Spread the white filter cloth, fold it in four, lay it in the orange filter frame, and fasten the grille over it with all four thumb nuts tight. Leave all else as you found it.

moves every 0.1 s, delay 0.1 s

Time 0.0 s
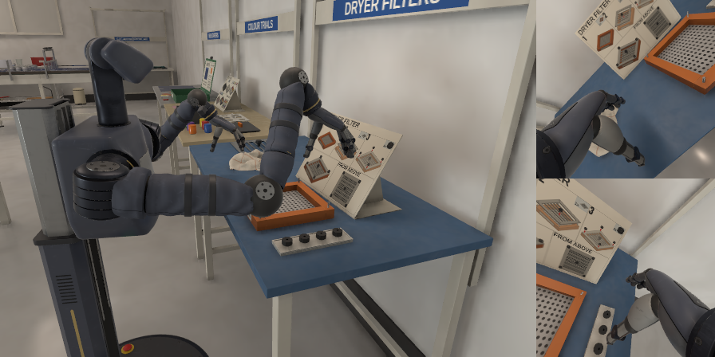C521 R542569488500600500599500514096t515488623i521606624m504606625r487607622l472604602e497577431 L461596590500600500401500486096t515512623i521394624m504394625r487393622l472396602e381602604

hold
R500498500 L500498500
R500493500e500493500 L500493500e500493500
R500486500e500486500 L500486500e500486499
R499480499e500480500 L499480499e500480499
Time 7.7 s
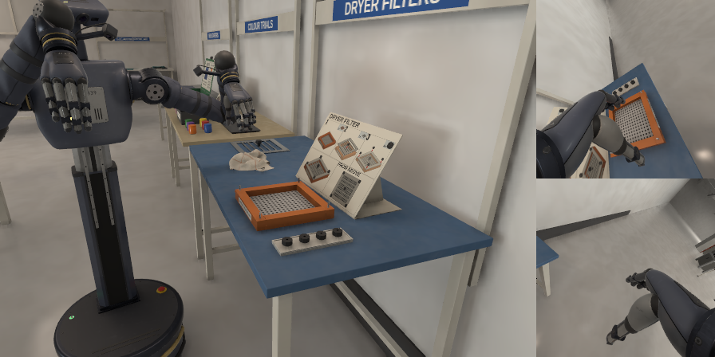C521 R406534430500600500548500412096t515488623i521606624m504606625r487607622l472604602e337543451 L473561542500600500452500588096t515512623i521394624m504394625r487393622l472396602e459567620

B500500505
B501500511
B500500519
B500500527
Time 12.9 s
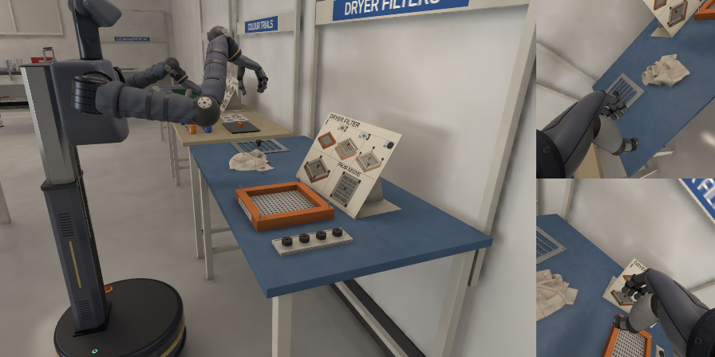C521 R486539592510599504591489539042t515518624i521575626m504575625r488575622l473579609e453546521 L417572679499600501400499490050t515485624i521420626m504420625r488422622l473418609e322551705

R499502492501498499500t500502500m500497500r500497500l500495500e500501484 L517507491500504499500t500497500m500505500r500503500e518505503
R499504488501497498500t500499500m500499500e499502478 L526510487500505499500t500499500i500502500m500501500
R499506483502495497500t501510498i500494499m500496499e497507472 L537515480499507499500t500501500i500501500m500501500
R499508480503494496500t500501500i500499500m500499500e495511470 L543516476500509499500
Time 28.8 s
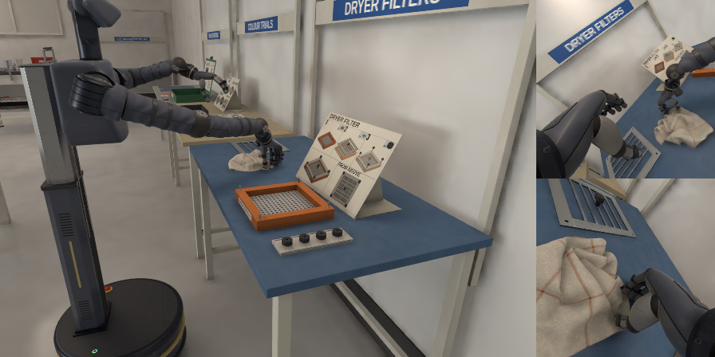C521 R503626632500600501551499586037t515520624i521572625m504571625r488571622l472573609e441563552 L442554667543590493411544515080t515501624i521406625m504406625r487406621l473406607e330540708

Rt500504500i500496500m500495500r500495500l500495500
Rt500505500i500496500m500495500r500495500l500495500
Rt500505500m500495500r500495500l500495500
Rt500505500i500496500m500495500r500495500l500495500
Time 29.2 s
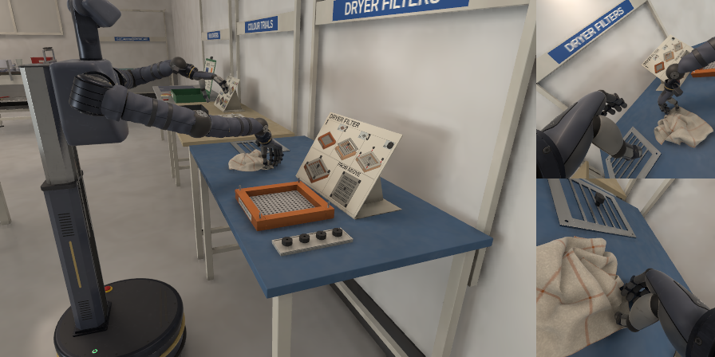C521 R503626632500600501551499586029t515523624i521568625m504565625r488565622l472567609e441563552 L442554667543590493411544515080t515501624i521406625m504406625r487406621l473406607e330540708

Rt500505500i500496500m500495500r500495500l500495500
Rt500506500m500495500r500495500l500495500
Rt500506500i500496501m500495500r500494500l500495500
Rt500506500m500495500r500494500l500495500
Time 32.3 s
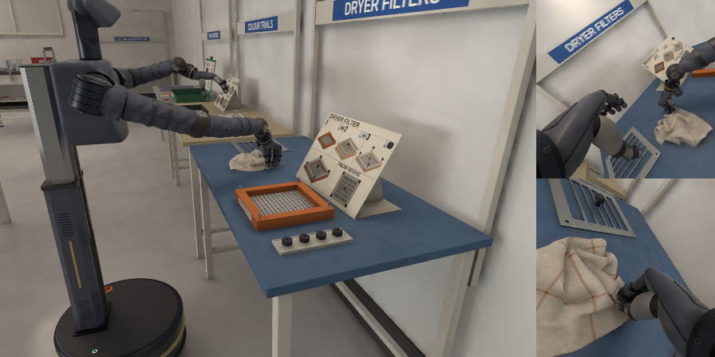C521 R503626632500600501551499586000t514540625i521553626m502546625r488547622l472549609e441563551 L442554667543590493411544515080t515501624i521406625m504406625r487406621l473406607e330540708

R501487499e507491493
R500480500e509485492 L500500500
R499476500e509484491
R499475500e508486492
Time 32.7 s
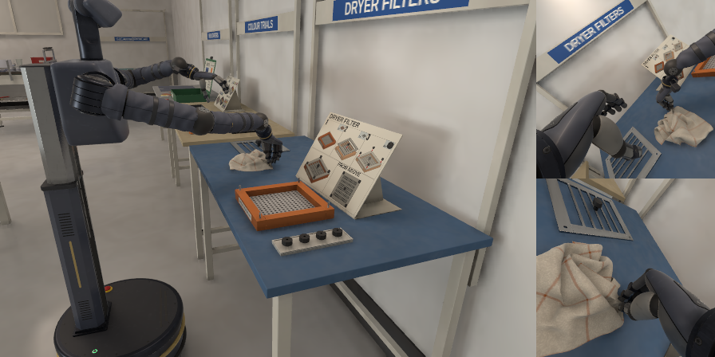C521 R503619632500600500551500586000t514541625i521553626m502546625r488547622l472549609e444560548 L443554667543590493411544515080t515501624i521406625m504406625r487406621l473406607e330540708

R500477499t505532484e507488494
R500479500
R500483500
R500487500
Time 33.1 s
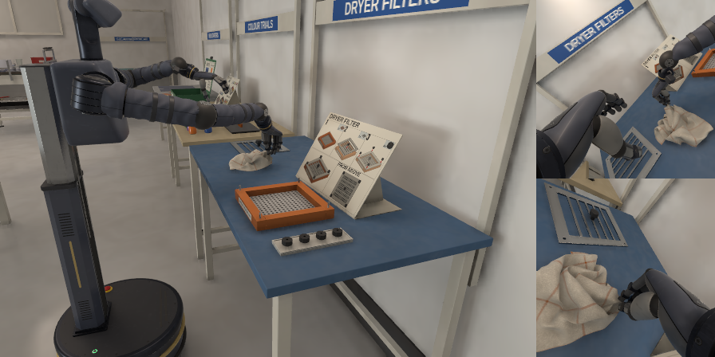C521 R503610632500600500551500586000t514541625i521553626m502546625r488547622l472549609e446554545 L443554667543590493411544515080t515501624i521406625m504406625r487406621l473406607e330540708

R500493500
hold
hold
hold
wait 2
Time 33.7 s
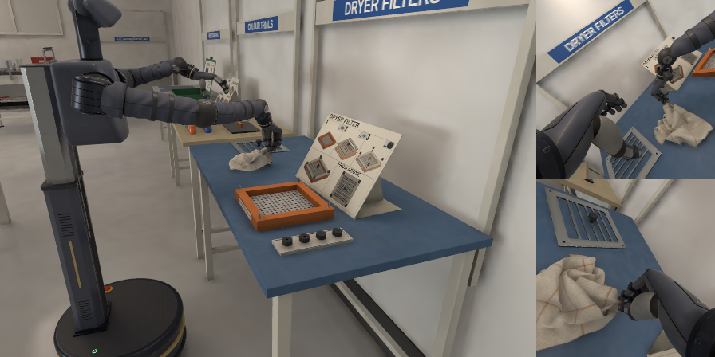C521 R503607632500600500551500586000t514541625i521553626m502546625r488547622l472549609e447553545 L442554667543590493411544515080t515501624i521406625m504406625r487406621l473406607e330540708

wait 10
R498495498500498500500
R496490496501497500500
R495487495502496500500
R494485495502494499500
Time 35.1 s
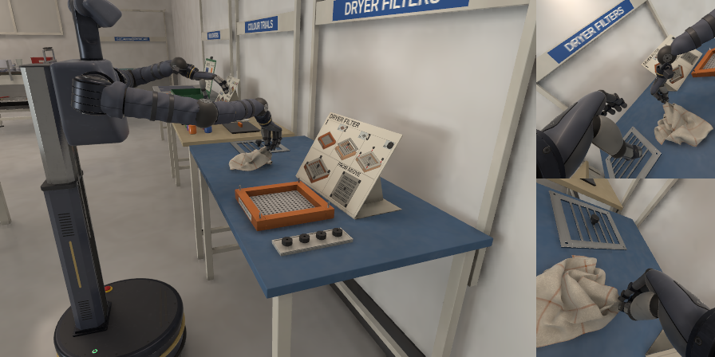C521 R502605631500600500549499587000t514541625i521553626m502546625r488547622l472549609e448552543 L442554667543590493411544515080t515501624i521406625m504406625r487406621l473406607e330540708

R492481494501493499500
R490477493502492500500
R489474491502490500500
R488470490503489499500
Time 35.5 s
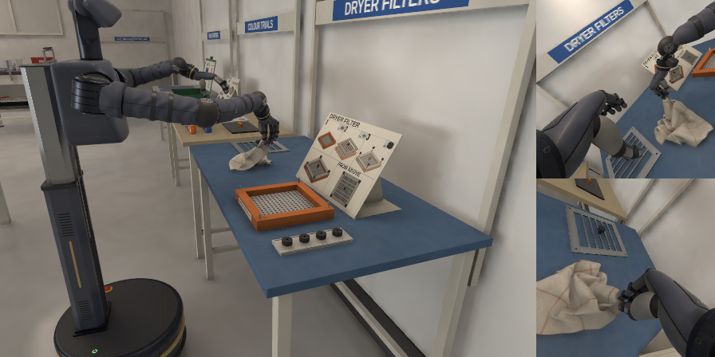C521 R498597629501600503540496592000t514541625i521553626m502546625r488547622l472549609e450550535 L442554667543590493411544515080t515501624i521406625m504406625r487406621l473406607e330540708

R487467490503488499500
R486465489503487500500e504488482
R485464489503487500500
R484463488504487500500
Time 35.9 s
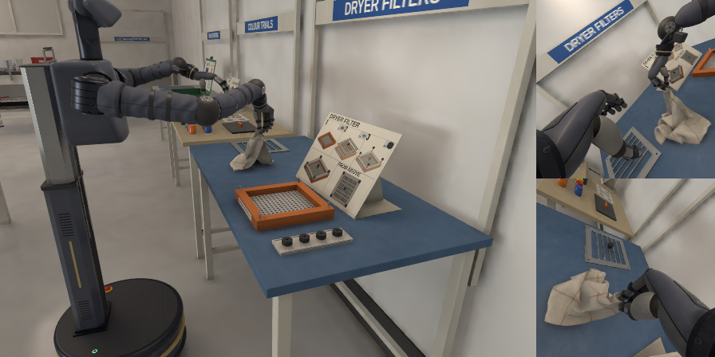C521 R493583625502600508522492597000t514541625i521553626m502546625r488547622l472549609e452547527 L442554667543590493411544515080t515501624i521406625m504406625r487406621l473406607e329540708

R484462487504486501500
R484460487504485501500
R484459488504485500500
R484460488503485501500
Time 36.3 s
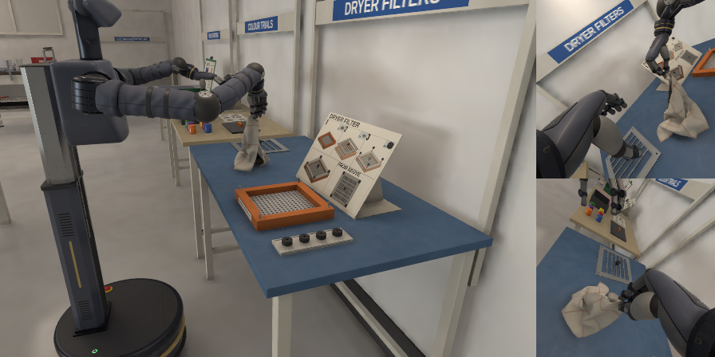C521 R485565619500599515501485599000t514541625i521553626m502546625r488547622l472549609e453543521 L442554667543590493411544515080t515501624i521406625m504406625r487406621l473406607e329540708

R484460487503485501500e501483495
R484459488504485501500
R484459487504486502500
R484460487503486502500
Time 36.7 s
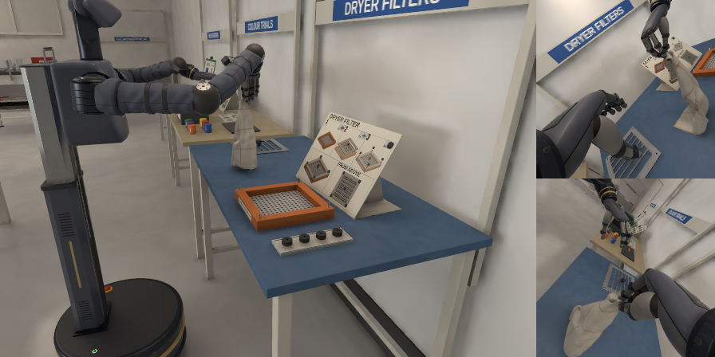C521 R478547614496598520479480596000t514541625i521553626m502546625r488547622l472549609e454536519 L442554667543590493411544515080t515501624i521406625m504406625r487406621l473406607e330540708

R484460488503485502500
R484460489503485502500
R484460488503485502500
R485461488503486502500
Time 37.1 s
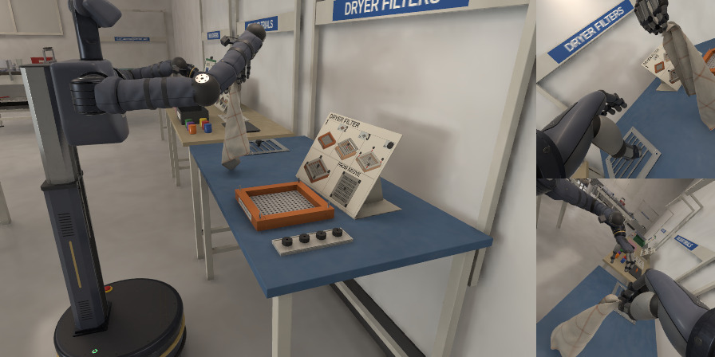C521 R470529609489597523459474587000t514541625i521553626m502546625r488547622l472549609e453530521 L442554667543590493411544515080t515501624i521406625m504406625r487406621l473406607e330540708

R486465489503487502500e497481509
R488469491503488502500e496480507
R490473492502490502500e496483509
R491478493501492502500
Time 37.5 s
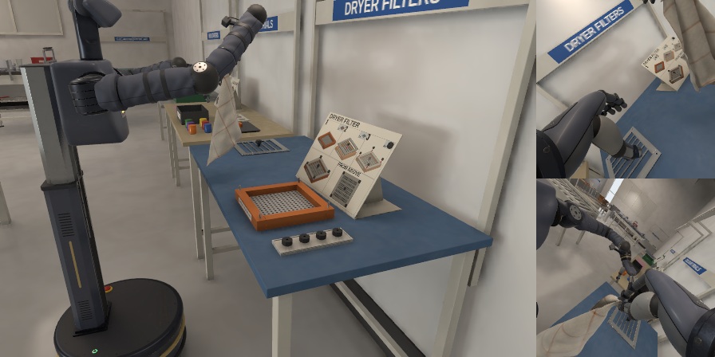C521 R464513604481595525443468576000t514541625i521553626m503546625r488547622l472549609e452521525 L442554667543590493411544515080t515501624i521406625m504406625r487406621l473406607e330540708

R493482495501494501500
R494485496501495501500
R497492497500497501500
R499498499
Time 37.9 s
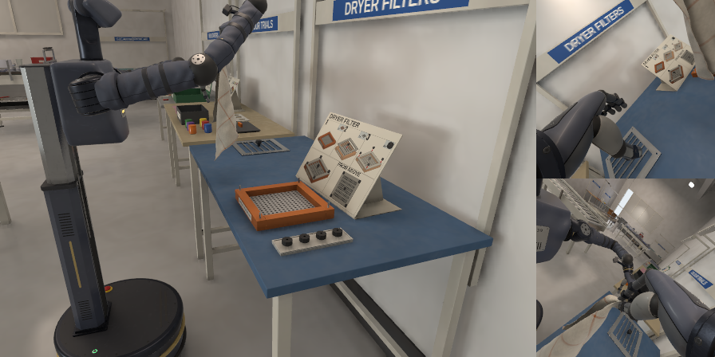C521 R460505602477594525436466569000t514541625i521553626m503546625r488547622l472549609e451516528 L442554667543590493411544515080t515501624i521406625m504406625r487406621l473406607e330540708

hold
hold
hold
hold
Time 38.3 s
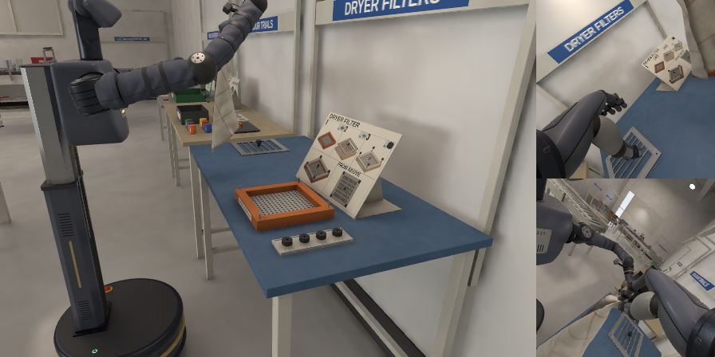C521 R460504601476594525435466568000t514541625i521553626m503546625r488547622l472549609e451516529 L443554667543590493411544515080t515501624i521406625m504406625r487406621l473406607e330540708

hold
hold
hold
hold
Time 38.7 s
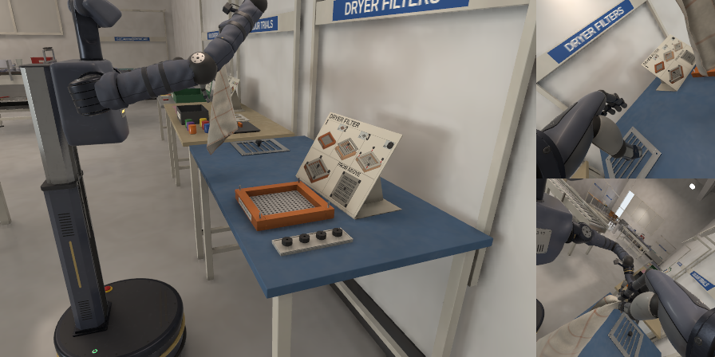C521 R460504602476594525435466568000t514541625i521553626m503546625r488547622l472549609e451516529 L442554667543590493411544515080t515501624i521406625m504406625r487406621l473406607e330540708

hold
hold
hold
hold
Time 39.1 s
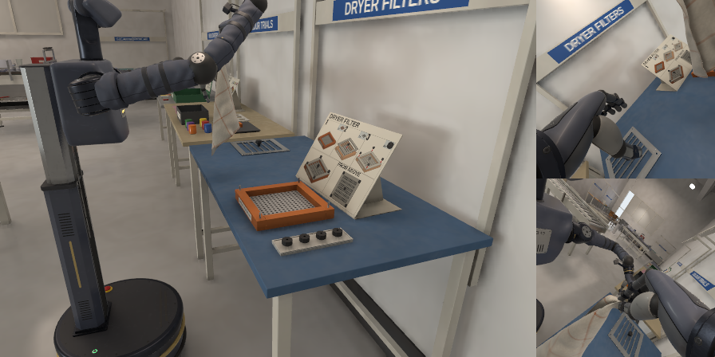C521 R460504602476594525435466568000t514541625i521553626m503546625r488547622l472549609e451516529 L442554667543590493411544515080t515501624i521406625m504406625r487406621l473406607e330540708

hold
hold
hold
hold
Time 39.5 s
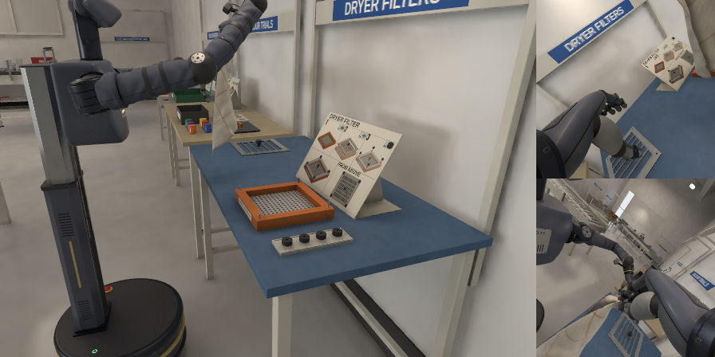C521 R460504602476594525435466568000t514541625i521553626m503546625r488547622l472549609e451516529 L442554667543590493411544515080t515501624i521406625m504406625r487406621l473406607e330540708

hold
hold
hold
hold
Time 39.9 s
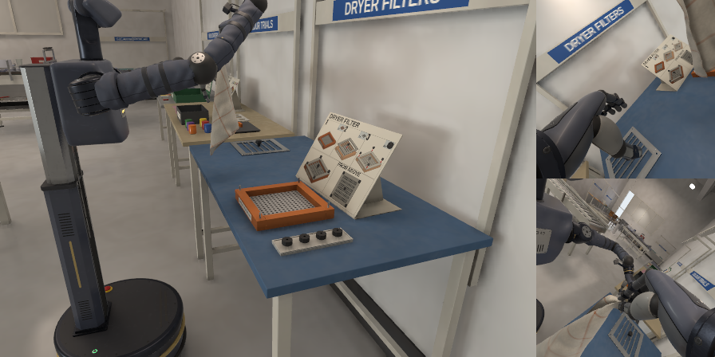C521 R460504602476594525435466568000t514541625i521553626m503546625r488547622l472549609e451516529 L442554667543590493411544515080t515501624i521406625m504406625r487406621l473406607e330540708

hold
hold
hold
hold
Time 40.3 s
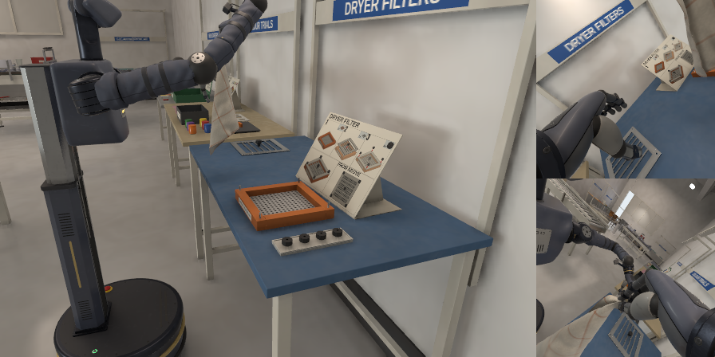C521 R460504602476594525435466568000t514541625i521553626m503546625r488547622l472549609e451516529 L442554667543590493411544515080t515501624i521406625m504406625r487406621l473406607e330540708

hold
hold
hold
hold
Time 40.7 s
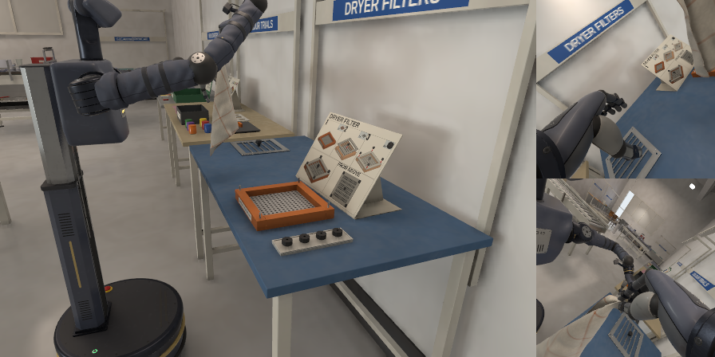C521 R460504602476594525435466568000t514541625i521553626m503546625r488547622l472549609e451516529 L442554667543590493411544515080t515501624i521406625m504406625r487406621l473406607e330540708

hold
hold
R501499500500503500500 L502500497498499501500t500495500i500504500m500504500r500505500l500504502
R501499499500507500500 L504501495497499502500t500488500i500512500m500512500r500513500l500512502
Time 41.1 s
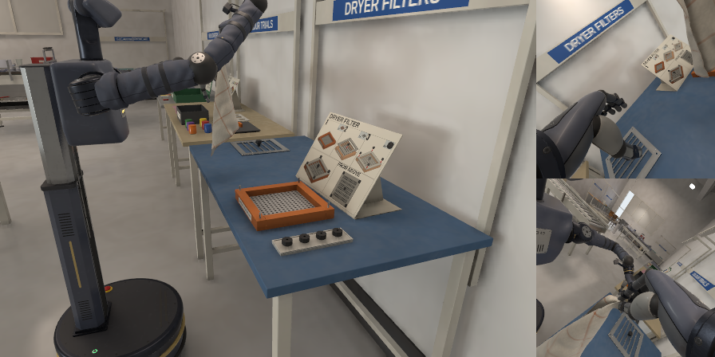C521 R460504602476594525435466568000t514541625i521553626m503546625r488547622l472549609e451516529 L442554667543590493411544515080t515501624i521406625m504406625r487406621l473406607e330540708

R502500499500510500500 L506501493496498502500t500488500m500512500r500513500
R504500499501513500500 L507501491494498502500t500488500i500511500m500512500r500512500l500512500
R504500499501515500500 L508501489493497503500t500489500i500512500m500512500r500512500l499509500
R503500499500517500500 L509502488492497504500t500490500i500511500m500510500r500505500l499504500
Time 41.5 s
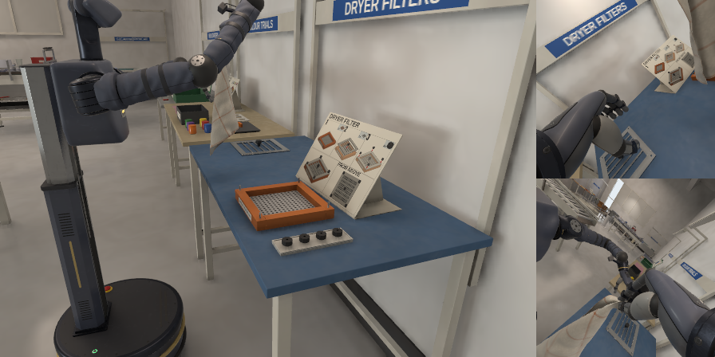C521 R461504602480594528446466577000t514541625i521553626m503546625r488547622l472549609e452518523 L445555664540591487410542510055t515489624i521418626m504418625r487419621l473419609e335544708

R504500499500520500500e501502474 L510503486491497504500t500492500i500506500m500505500r500505500l500504500
R505500499500522500500 L511503486490496504500t500497500i500503500m500503500l500502500
R505499499500523500500 L512502485490496505500t500501500m500501500
R504499499501524500500 L512503483490496505500t500495499i500504499m500503499
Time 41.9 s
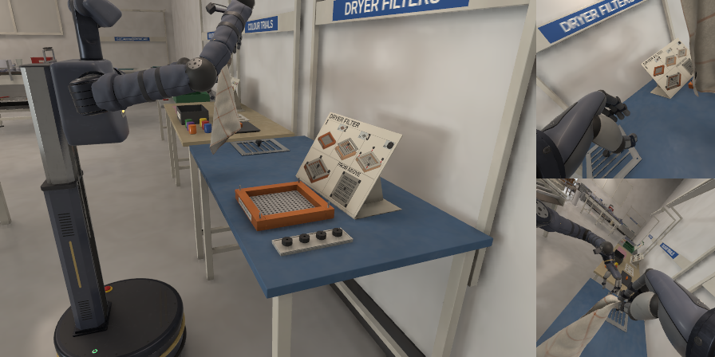C521 R464504602490594532471466590000t514541625i521553626m503546625r488547622l472549609e452519513 L449556658535591477407536499036t515479624i521428626m504428625r487427621l472426609e344549707

R505499500501524500500 L512503484489495505500t500499500i500500499m499500500
R505500500500524500500 L512503484489495505500i500499500m499500500
R504500500500524500500 L512503484489496505500m500499500
R504499500500524500500e494486486 L512503484489496505500
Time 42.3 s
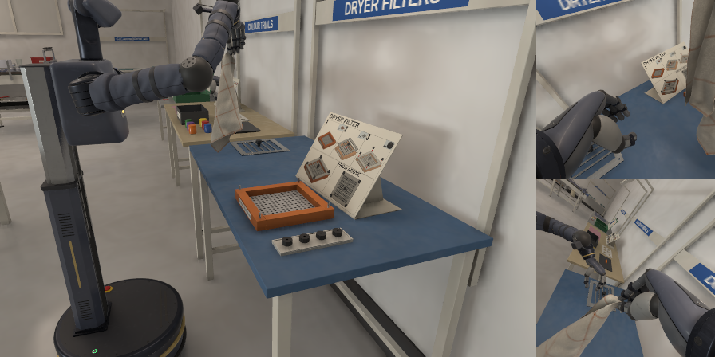C521 R467504602502594534506466594000t514541625i521553626m502546625r488547622l472549609e451518503 L454557650530588464405527488033t515477624i521429625m504429625r487428621l472426609e354555705

R505499500500524500500e493483488 L512503484490496505500
R505499501500523500500 L513504485490496505500
R505500501500523500500 L512504484489496504500
R505500501500523500500 L511504485490496504500e515505493
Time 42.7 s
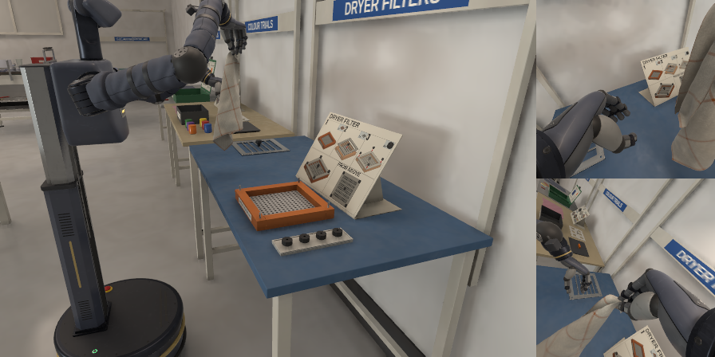C521 R469504602514594531539466586000t514541625i521553626m502546625r488547622l472549609e448511499 L460559642525584452404516478034t515478624i521428625m504429625r487428621l472426609e363559701

R504500501500521500500 L510503486491496504500
R503499501500519500500 L509502488491496504500
R503499500500516500500 L508502490493497503500
R502500501500513500500 L507502491494498502500
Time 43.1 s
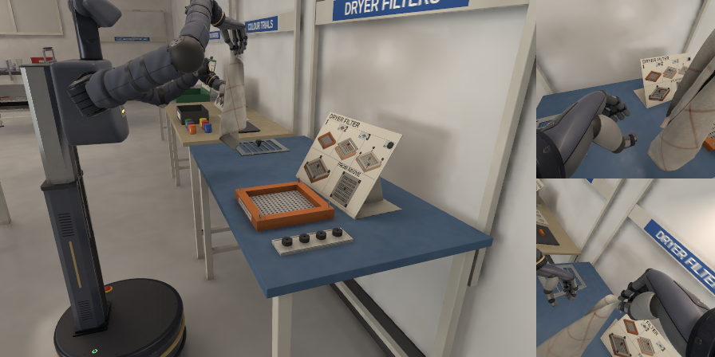C521 R472504602523594525564466569000t514541625i521553626m502546625r488547622l472549609e446505501 L464560636523577441405506470034t515478624i521428625m504429625r487428621l472426609e370561698

R502500501500511500500 L506502492495498502500
R502500500500509500500 L504501494496498502500
R501499500500505499500 L502500497
hold
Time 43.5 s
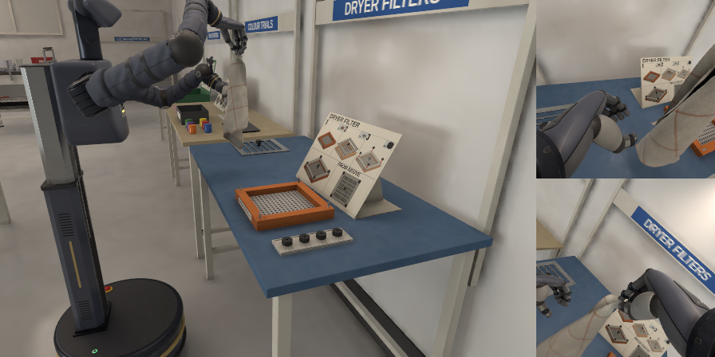C521 R473504602527594521575466556000t514542624i521553626m502546625r488547622l472549609e445501504 L467561632522573436406500467034t515478624i521428625m504429625r487428621l472426609e373563696

hold
hold
hold
hold
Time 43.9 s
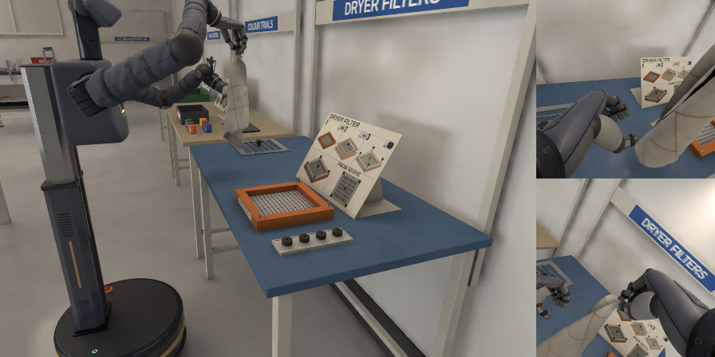C521 R473504602528594521576465555000t514542624i521553626m502546625r488547622l472549609e445501504 L467561632523573436406500467034t515478624i521428625m504429625r487428621l472426609e373563696

hold
hold
hold
hold
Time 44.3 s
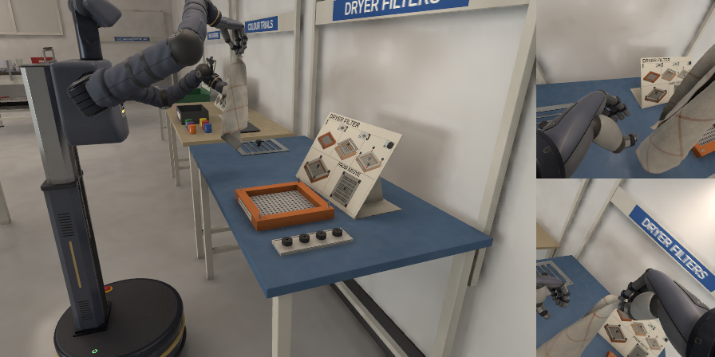C521 R473504602528594521576465555000t514542624i521553626m502546625r488547622l472549609e445501504 L467561632523573436406500467034t515478624i521428625m504429625r487428621l472426609e373563696

hold
hold
hold
hold
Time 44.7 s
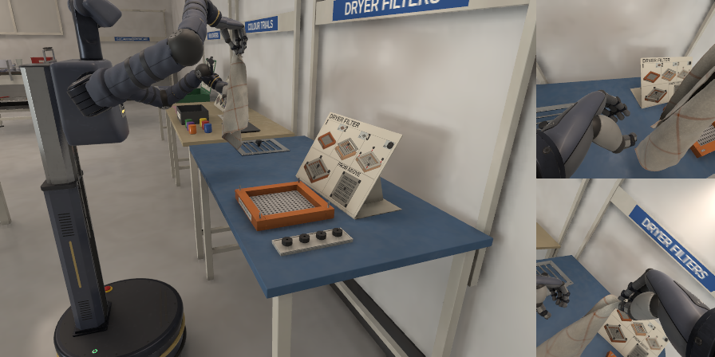C521 R473504602528594521576465555000t514542624i521553626m502546625r488547622l472549609e445501504 L467561632523573436406500467034t515478624i521428625m504429625r487428621l472426609e373563696

hold
hold
hold
hold
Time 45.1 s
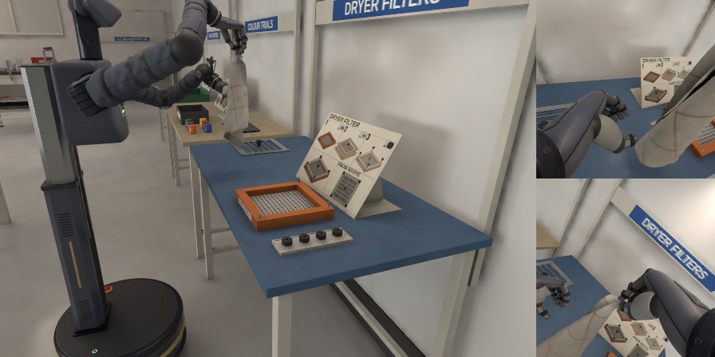C521 R473504602528594521576465555000t514542624i521553626m502546625r488547622l472549609e445501504 L467561632523573436406500467034t515478624i521428625m504429625r487428621l472426609e373563696

hold
hold
hold
hold
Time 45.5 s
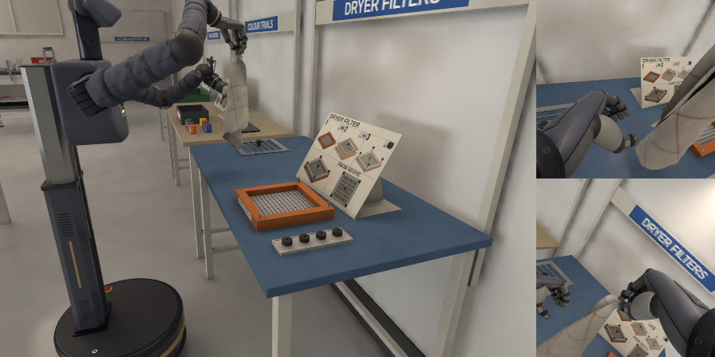C521 R473504602528594521576465555000t514542624i521553626m502546625r488547622l472549609e445501504 L467561632523573436406500467034t515478624i521428625m504429625r487428621l472426609e373563696

hold
hold
hold
L500501497498500499500t500497500i500503500m500502501r500502500l500502500
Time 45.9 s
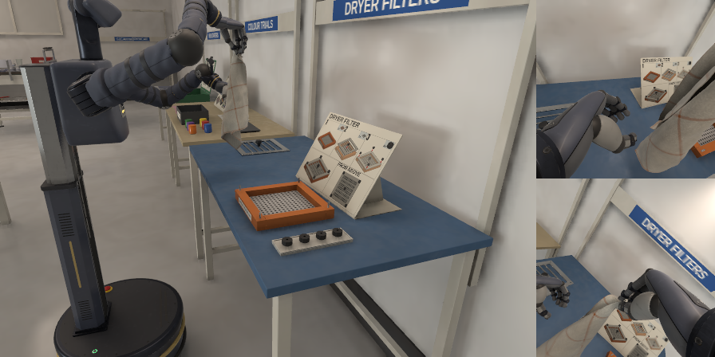C521 R473504602528594521576465555000t514542624i521553626m502546625r488547622l472549609e445501504 L467561632523573436406500467034t515478624i521428625m504429625r487428621l472426609e373563696

L501503494495499498500t500495499m500501500r500505500l500504500
L501505491492499497500t501481495i500509498m500504499r500504500
L501507489491498497500t500496499i500502499m500501499
L502508489491498497500t501486496i500508498m500505499
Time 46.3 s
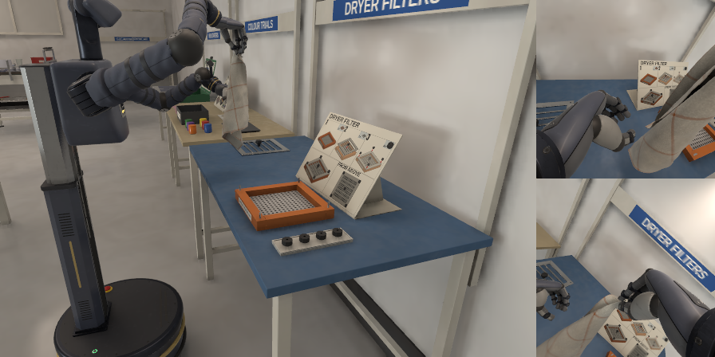C521 R473504602528594521576465555000t514542624i521553626m502546625r488547622l472549609e445501504 L467562629526566430406500466019t516467622i521435624m504431624r487432621l472430609e372566695

L502507489490498496500t499508503i500497501m500501501
L502505490492498497500t500499500i500501500m500501500
L501504493494499498500t499510503i500496502m500499501
L500502496i500498501
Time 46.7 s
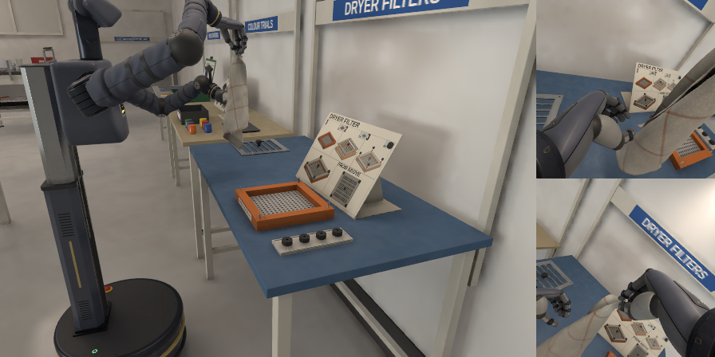C521 R473504602528594521576465555000t514542624i521553626m502546625r488547622l472549609e445501504 L469564624530556423407500463018t515467623i521435624m504433625r487432621l472430609e370573693

L500501499499499499500
hold
L500500500500500500500
hold
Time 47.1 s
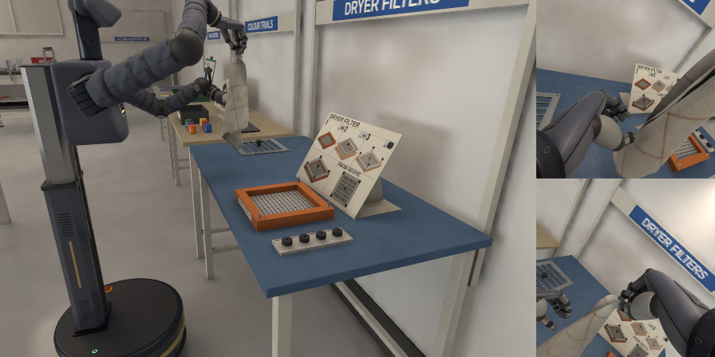C521 R473504602528594521576465555000t514542624i521553626m502546625r488547622l472549609e445501504 L469565623532554422407500462025t515473625i521433626m504433625r487432621l472430609e369574692

hold
hold
L502503500
L504508499
L507512498
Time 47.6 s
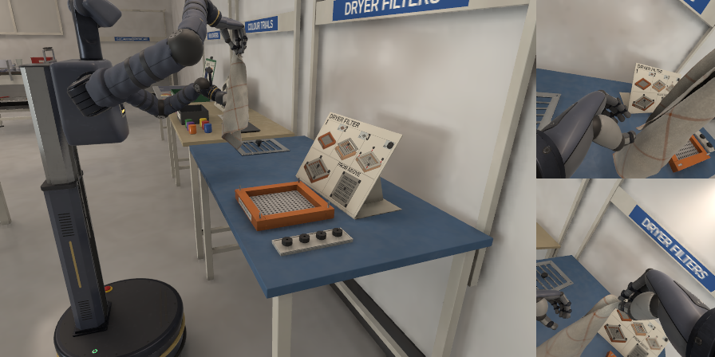C521 R473504602528594521576465555000t514542624i521553626m502546625r488547622l472549609e445501504 L469566623532554422407500463025t515473625i521433626m504433625r487432621l472430609e369574692

L510514497
L511513494
L510510491
L509507488
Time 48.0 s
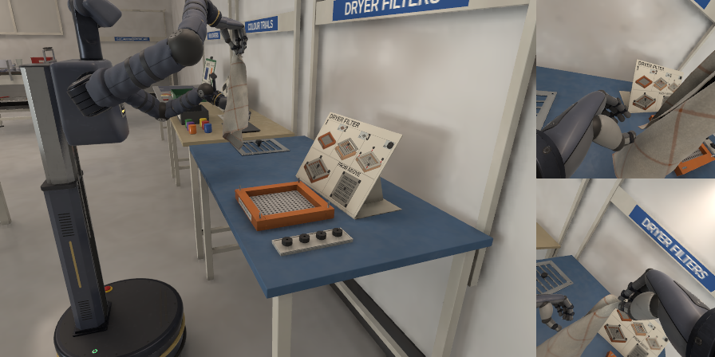C521 R473504602528594521576465555000t514542624i521553626m502546625r488547622l472549609e445501504 L474571621531554422407500463025t515473625i521433626m504433625r487432621l472430609e371577689

L507504487
L502501488
L498500489
L495498491
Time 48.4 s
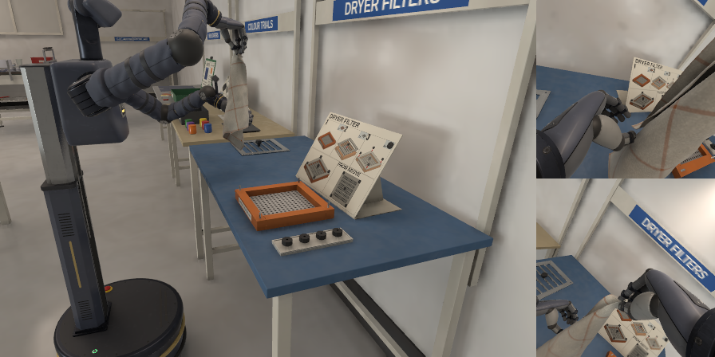C521 R473504602528594521576465555000t514542624i521553626m502546625r488547622l472549609e445501504 L476573616531554422407500463025t515473625i521433626m504433625r487432621l472430609e375580685

L494495494
L495491495e503495502
L498489496
L500488498
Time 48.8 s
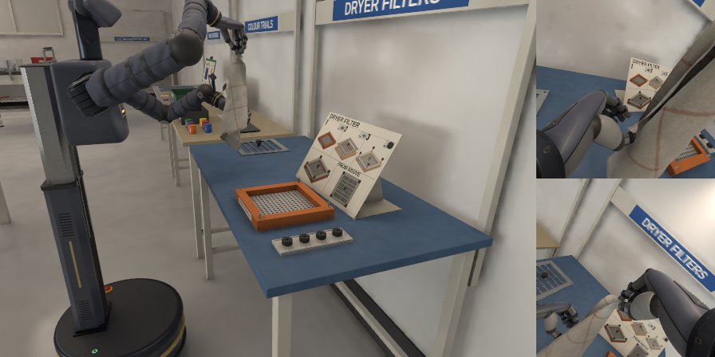C521 R473504602528594521576465555000t514542624i521553626m502546625r488547622l472549609e445501504 L474570613532554422407500462025t515473625i521433626m504433625r487432621l472430609e376580685

L501487498
L500488499
L500492499
hold
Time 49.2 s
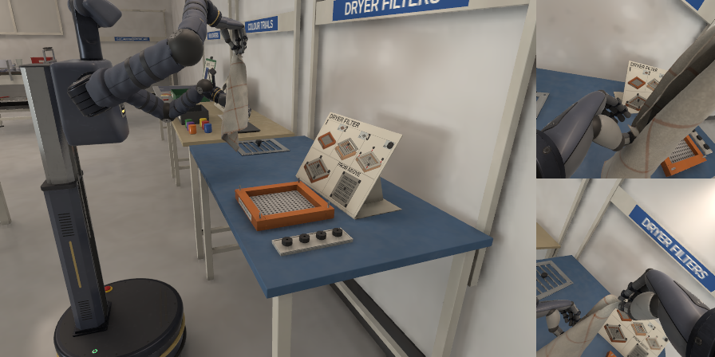C521 R473504602528594521576465555000t514542624i521553626m502546625r488547622l472549609e445501504 L474566613531554422407500463025t515473625i521433626m504433625r487432621l472430609e378577685

L500498500
hold
L500500500
hold
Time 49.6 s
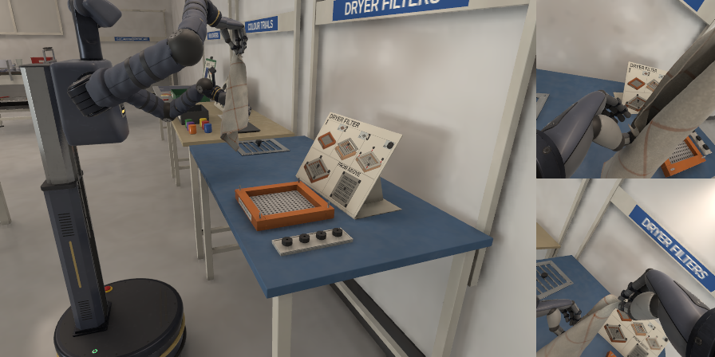C521 R473504602528594521576465555000t514542624i521553626m502546625r488547622l472549609e445501504 L474565612532554422407500463025t515473625i521433626m504433625r487432621l472430609e379577685

hold
hold
hold
hold
